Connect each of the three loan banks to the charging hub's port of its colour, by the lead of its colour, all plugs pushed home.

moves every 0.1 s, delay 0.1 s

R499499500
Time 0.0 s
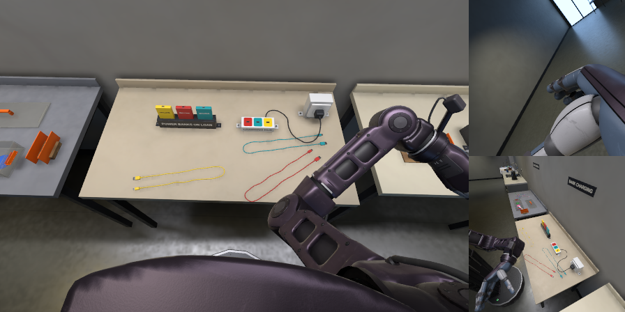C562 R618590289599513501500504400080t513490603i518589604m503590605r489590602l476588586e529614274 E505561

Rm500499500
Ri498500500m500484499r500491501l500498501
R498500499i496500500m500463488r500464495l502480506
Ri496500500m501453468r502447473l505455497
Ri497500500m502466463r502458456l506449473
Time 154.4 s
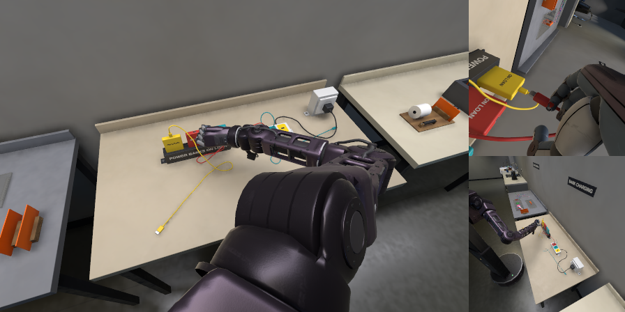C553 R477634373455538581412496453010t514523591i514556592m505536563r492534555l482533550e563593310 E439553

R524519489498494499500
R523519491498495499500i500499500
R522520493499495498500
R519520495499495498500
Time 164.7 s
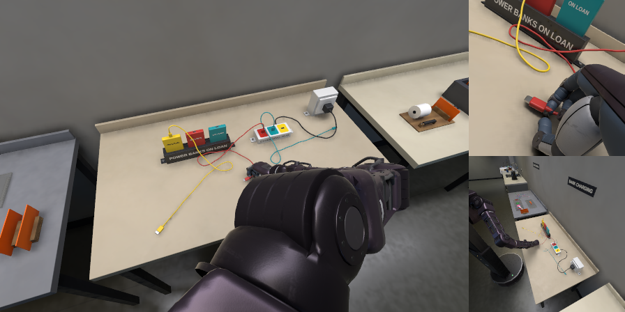C553 R514679356463593497448482584000t514532590i515550593m505536562r492534555l482533550e568594302 E439553

hold
Ri500499499
hold
Ri500498499
hold
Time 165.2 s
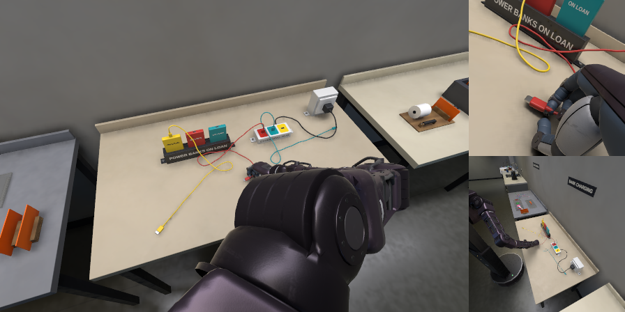C553 R514679356463593497448482584000t514531591i515549592m505536562r492534555l482533550e568594302 E439553

Ri500498500
hold
hold
Ri500499499
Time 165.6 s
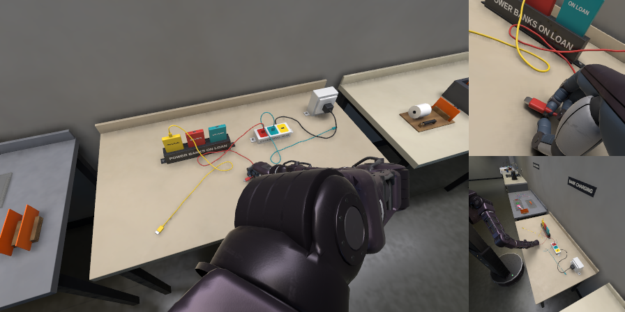C553 R514679356463593497448482584000t515531591i515548592m505536562r492534555l482533550e568594302 E439553

Ri500499499
hold
hold
hold
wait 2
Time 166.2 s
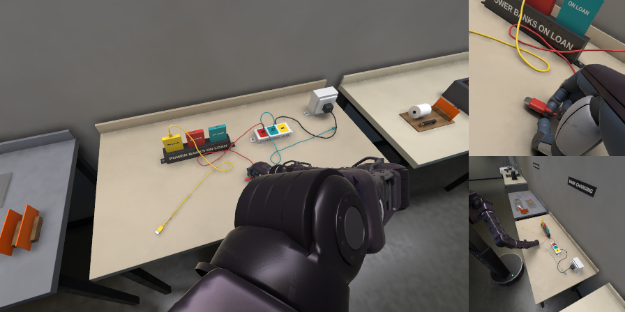C553 R514679356463593497448482584000t515531591i515547592m505536562r492534555l482533550e568594302 E439553

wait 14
Ri500500501
hold
hold
hold
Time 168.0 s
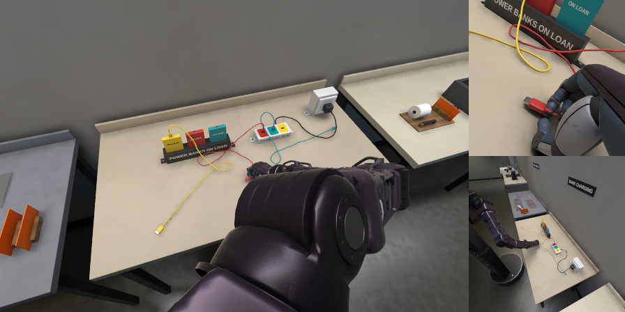C553 R514679356463593497448482584000t515531591i515548593m505536562r492534555l482533550e568594302 E439553

R499500499501500497500i500499499
R499500499502500494500
R498499499504500491500
R498500499505500488500
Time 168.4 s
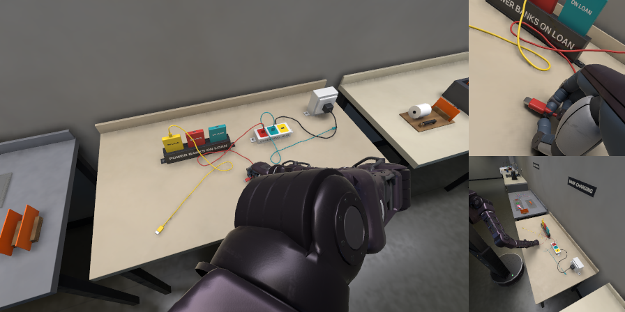C553 R514679356468595499447483583000t515531591i515547592m505536562r492534555l482533550e568594301 E439553

R499500499506500487500
R499500499506500487500
R499500499506500486500
R498499500506500486500
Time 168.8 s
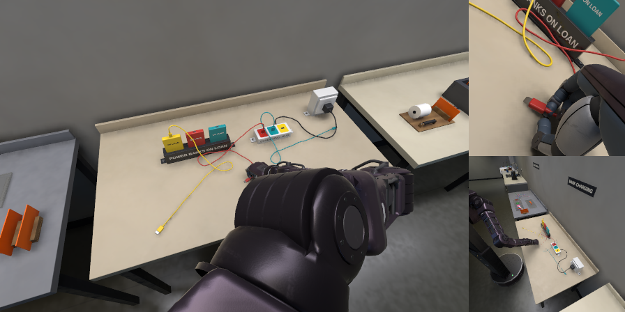C553 R515680356488599508444487582000t515531591i515547592m505536562r492534555l482533550e569595299 E439553

R498499500507500486500i500500499
R498499499507500487500
R498500499506500487500e496504501
R498500499506500486500i499501500
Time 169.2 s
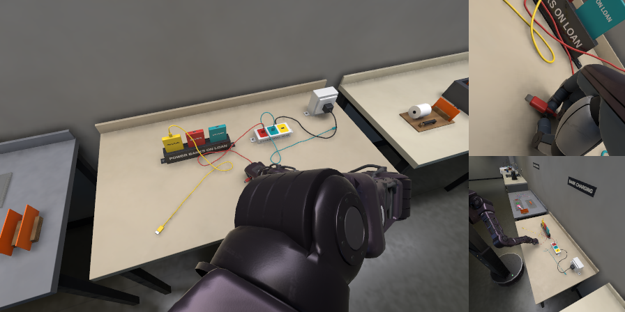C553 R515679356505599516442489581000t515531591i516547591m505536562r492534555l482533550e568597298 E439553

R498500499506500486500
R498500499506500487500i499501501
R498500499505500490500
R498500499503500492500
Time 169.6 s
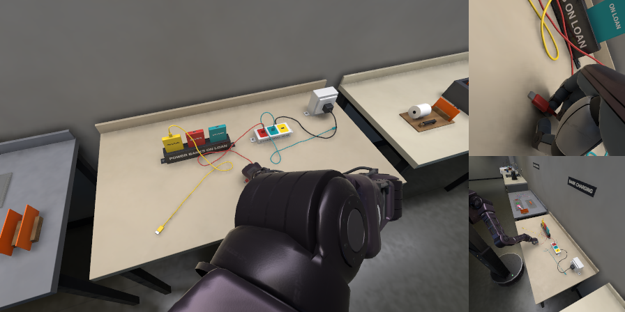C553 R515679357523594525441494580000t515531591i515548591m505536562r492534555l482533550e566599299 E439553

Ri500499501
R499500500
hold
hold
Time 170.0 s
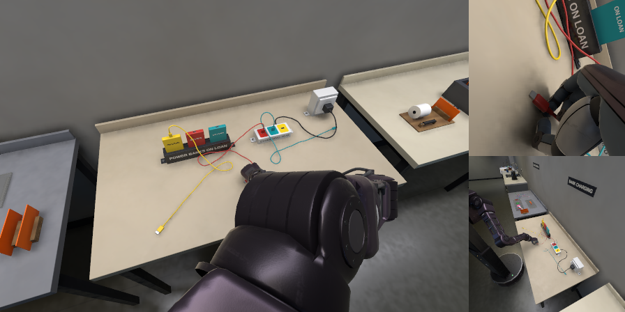C553 R515679357528593526440495580000t515531591i515548592m505536562r492534555l482533550e565600299 E439553

hold
Ri500500499
hold
R500501500
hold
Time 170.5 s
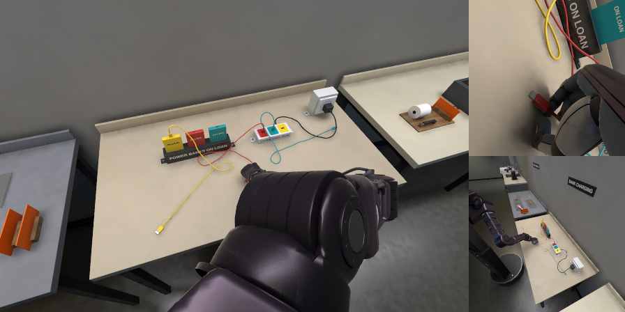C553 R515679357528593526440495580000t515531591i515548592m505536562r492534555l482533550e565600299 E439553

hold
R499500499
hold
Ri500499500
R499500499501500498500
R499500499502499496500
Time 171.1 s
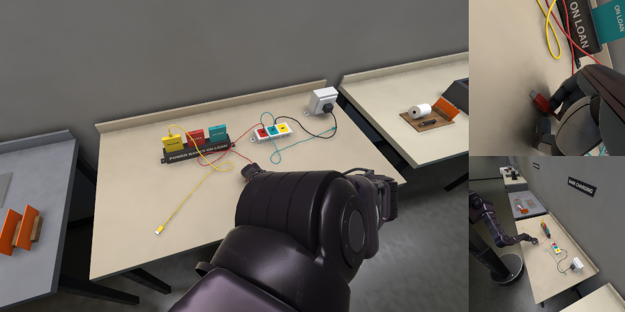C553 R515679357528592526440495580000t515531591i515547592m505536562r492534555l482533550e565600299 E439553

R498499500503498492500
R498499500504497488500
R498500500504497486500
R498500499505496486500
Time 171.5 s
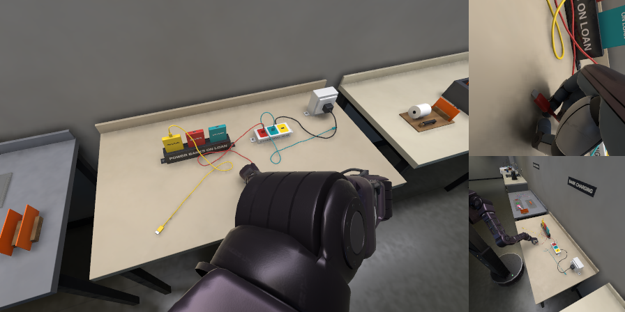C553 R516679357538587531438499578000t515531591i515547592m505536562r492534555l482533550e563601299 E439553

R499499499505496485500
R499499499505496485500e491505506
R499500499504496485500i499500501
R498500500504497486500
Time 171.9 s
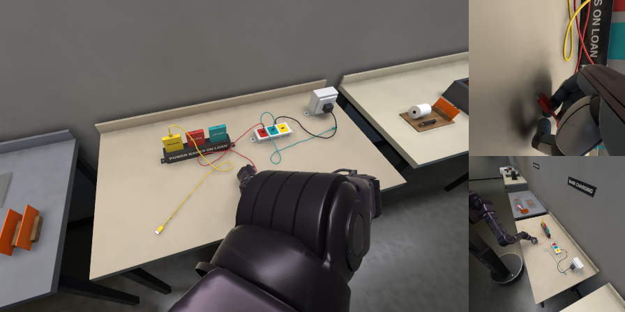C553 R516678357553575540434507575000t515531591i515547592m505536562r492534555l482533550e560604301 E439553

R498500500505497486500
R498499499505496486500
R498499499505496485500i500500499
R498500499505496485500
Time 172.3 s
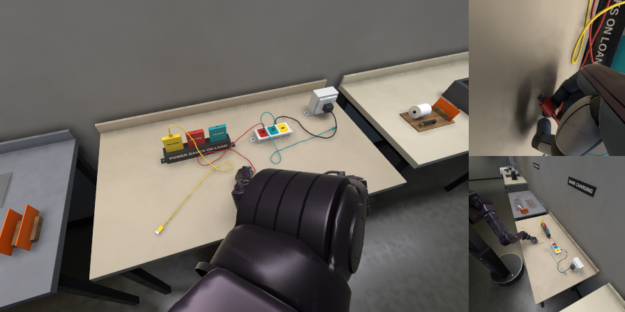C553 R516678357564560547433516572000t515531591i515547593m505536562r492534555l482533550e556607302 E439553

R499500499504497487500
R499500499503498490500
R499499500502499494500e495505497
hold
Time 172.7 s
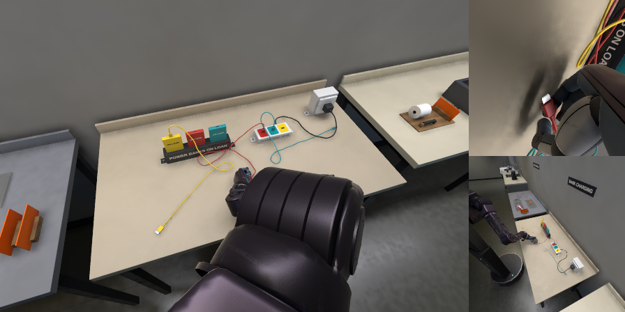C553 R516678357572546552433523571000t515531591i515547592m505536562r492534555l482533550e551610302 E439553

hold
R499500499
hold
Rt500494500i499506500
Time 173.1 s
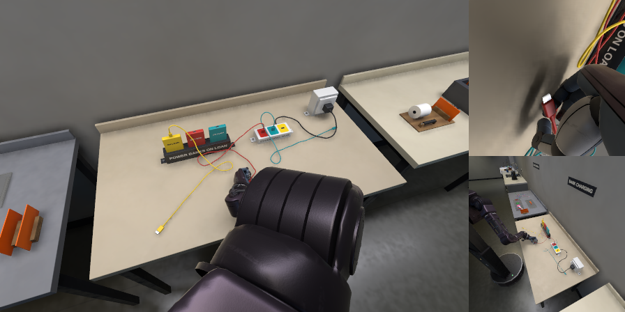C553 R516678357572545553433524571000t515531591i515547592m505536562r492534555l482533550e551610301 E439553

Rt500490501i499510500
Re501502495
Rt500495500
hold
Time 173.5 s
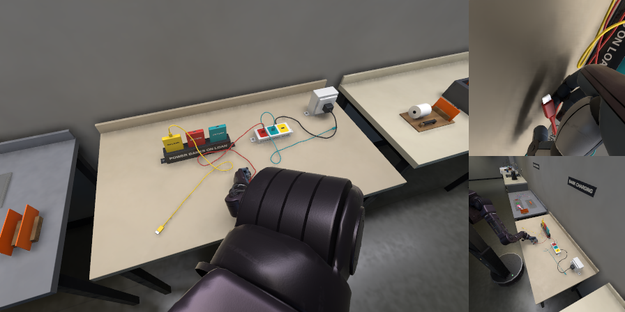C553 R516677358572545553433524571012t514522591i514557592m505536562r492534555l482533550e551611300 E439553

hold
hold
R499499499e501501497
R500498499e502502495
R500496500498500502500e505498497
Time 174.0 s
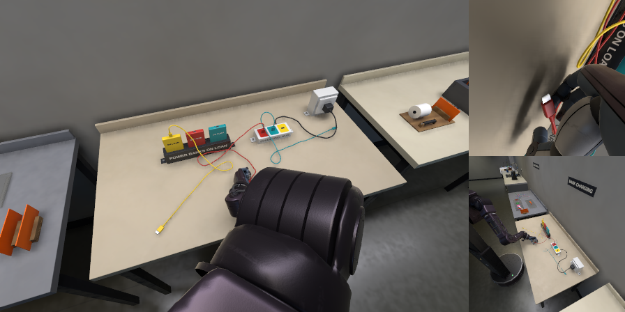C553 R516677357572546553433524571012t514522591i514557592m505536562r492534555l482533550e551611298 E439553

R500492500496501505500
R500488501493502512500
R501487500490504517500
R502487500487504520500
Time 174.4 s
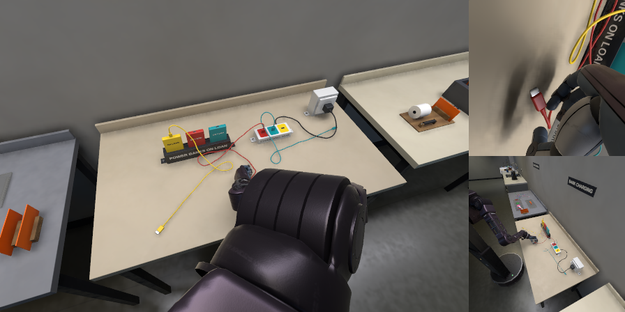C553 R516674357567557547432521570012t514522591i514557592m505536562r492534555l482533550e555609299 E439553

R502491500486504521500
R502494500486505522500
R502495499486505522500
R503495499486504522500
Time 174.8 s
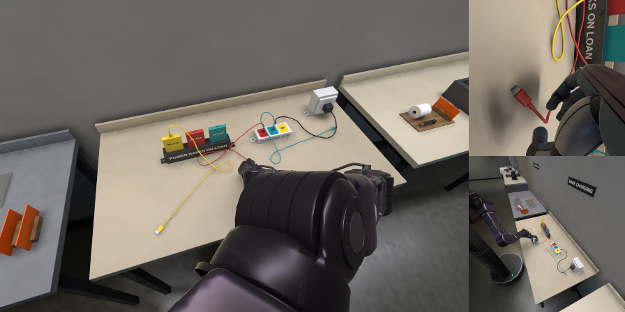C553 R517672357545585527431514571012t515522591i514557592m505536562r492534555l482533550e565597302 E439553

R503496499486504522500
R503497499487505522500
R503497499486505522500
R503497499486505521500
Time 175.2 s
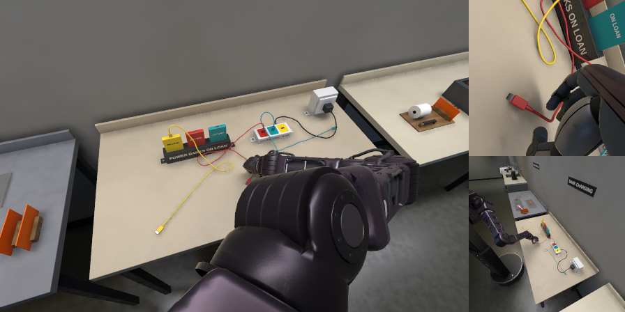C553 R517671356520597510432507573012t515522591i514557592m505536562r492534555l482533550e570590303 E439553

R503497499486504521500
R503498499486504522500
R503498500487505521500
R502498500490504517500
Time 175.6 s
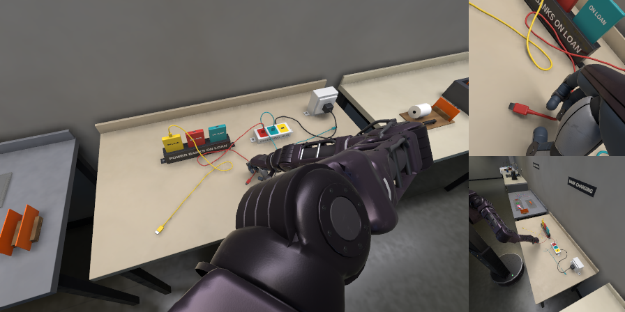C553 R518670355490599489436502576012t515522591i514557592m505536562r492534555l482533550e571578311 E439553

R501498499493503512500e487487520
R500498498496501506500
hold
hold
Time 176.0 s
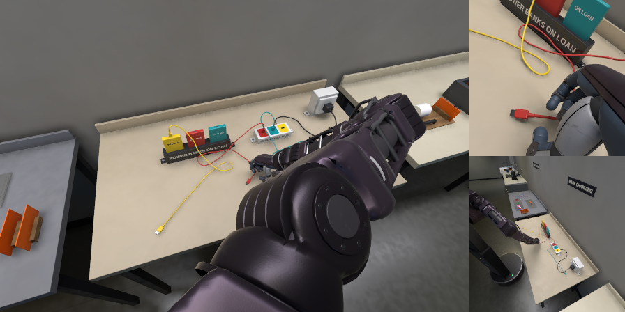C553 R518669355475595481438499579012t515522591i514557592m505536562r492534555l482533550e567571320 E439553

hold
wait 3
R498499499
hold
hold
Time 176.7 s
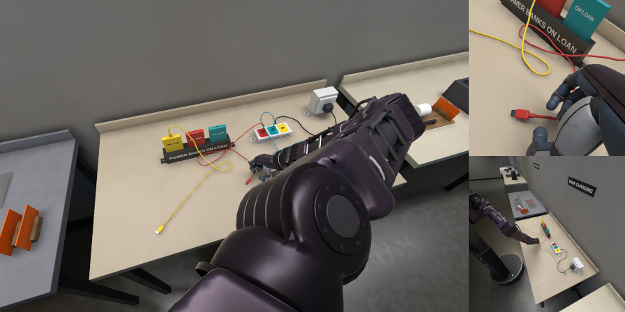C553 R518669355476595481438500579012t515522591i514557592m505536562r492534555l482533550e566571320 E439553

hold
R498500499502499499500
R497501499506498498500
R494502498510496497500
R493504497514495496500
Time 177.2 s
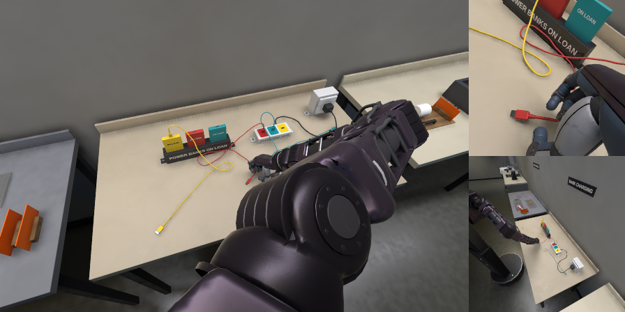C553 R517670354478596486436497577012t515522591i514557592m505536562r492534555l482533550e568573318 E439553

R492505498516494495500
R492506498517493495500
R491506498517493495500
R491506498517493495500
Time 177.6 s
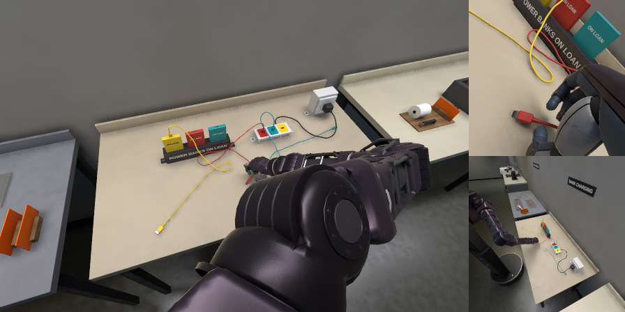C553 R515672355484599506429484569012t515522591i514557592m505536562r492534555l482533550e572584305 E439553

R492506499516494495500
R493507499513495496500
R495509500508496497500
R496509502504498499500
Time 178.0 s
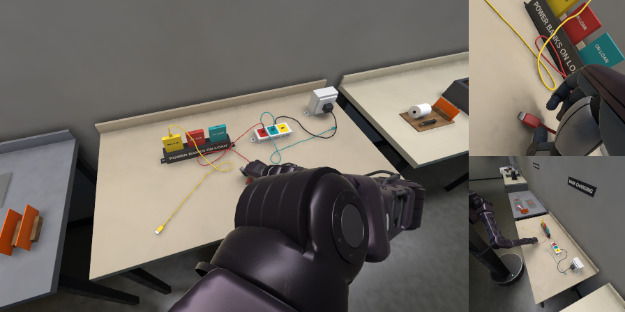C553 R512675355489596525423476559012t515522591i514557592m505536562r492534555l482533550e571596294 E439553

R497507502
R498505501501500500500
R499502500
hold
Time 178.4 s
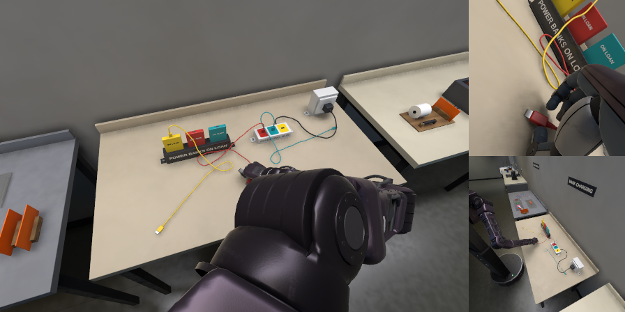C553 R512678356489595528422475557012t515522591i514557592m505536562r492534555l482533550e569599293 E439553

hold
Rt500505500i500495500
hold
Ri501495500
Ri501495500
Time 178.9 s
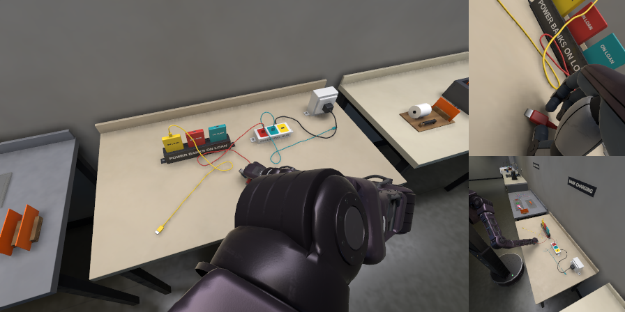C553 R512678356489596528422475557007t515525591i515554592m505536562r492534555l482533550e569599293 E439553

Rt500501500i501495500
Rt500498500i500495500
Rt500497500i500495500
Rt501504497i501495497
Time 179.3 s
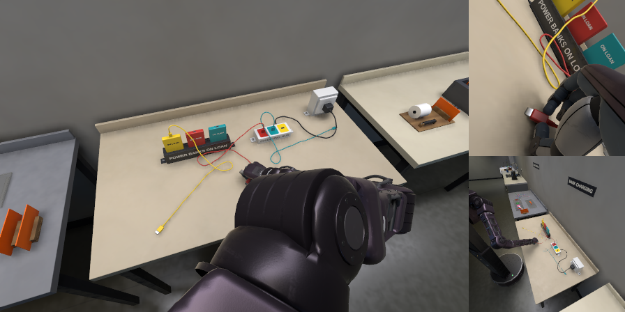C553 R512678356489596528422475557004t515525591i515548592m505536562r492534555l482533550e569599293 E439553

Rt502517491i503487491m500500498r500500498l500500498
Rt503525484i505481483m500500497
R499499499t503526483i505479481r500500497
R499496499t504527482i506477480m500500497l501500498
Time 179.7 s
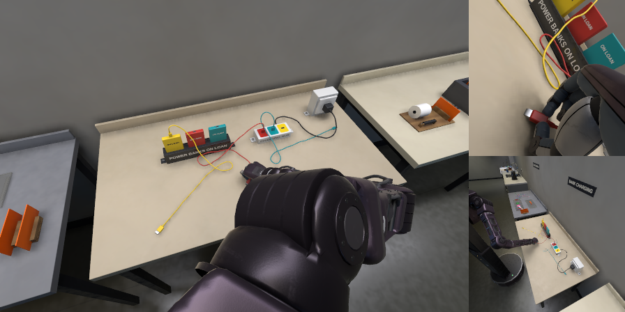C553 R512678356489596528422475557002t515527590i516547592m505536560r492534554l482533548e569599293 E439553

R499491499m500500497r500500498
R498483499502499499500i506477479r500500498l500500498
R496473499504497498500i506476478m500500497r500500498l500500498
R494463497507495497500
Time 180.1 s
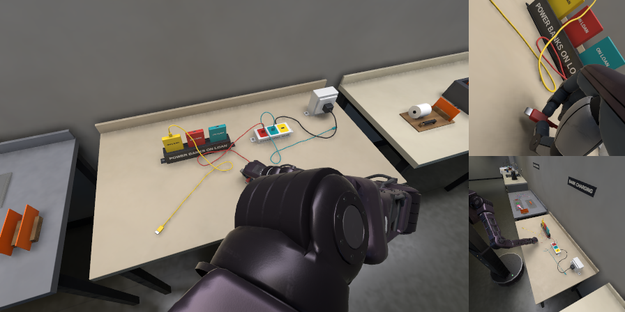C553 R511673356490595529421475556000t516530590i515547592m505536557r492534551l482533546e572596292 E439553

R492455496510494496500t502523484m500500497r500500498l500501498
R490450496511493496500
R490449496512492496500
R490451496511492496500m500501499r499501499l500501499
